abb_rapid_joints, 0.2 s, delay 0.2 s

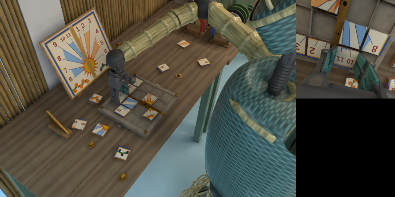R joints 94 20 77 103 -89 -78 -108, 671 89 45, 0 0 -100, -18 98 0, 56. Torso joints 653. Base. Camera -109 682 1095, 47 -48 -74, -71 -71 0
MoveAbsJ [94.2,20.4,76.7,102.9,-88.8,-77.7,-108.4], vmax, fine, tool0;
g_MoveTo 55.8;
Set_torso [652.6];
Set_base [0.0,0.0,0.0];

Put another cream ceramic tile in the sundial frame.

MoveAbsJ [94.1,20.4,76.4,103.0,-89.0,-77.4,-108.3], vmax, fine, tool0;
g_MoveTo 53.4;
